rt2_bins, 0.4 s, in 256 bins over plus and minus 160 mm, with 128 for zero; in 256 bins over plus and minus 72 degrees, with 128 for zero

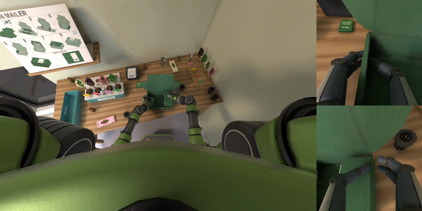R 517 -123 77, 67 13 -73, 8 -99 -11, 16, tips 0 -7 136, 12 26 146, -12 26 146. L 508 91 31, 80 4 -60, 4 -100 -1, 5, tips 0 5 141, 12 -17 148, -12 -18 148. Base. Head 0 69. Camera 80 4 911, 37 0 -93, 0 -100 0

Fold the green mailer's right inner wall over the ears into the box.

0 129 128 126 126 127 125 152 128 114 131 128 128 128 128 128 128 129 127 127 128 128 128 255 128 127 128 128 127 128 128 127 128 128 128 128 128 128
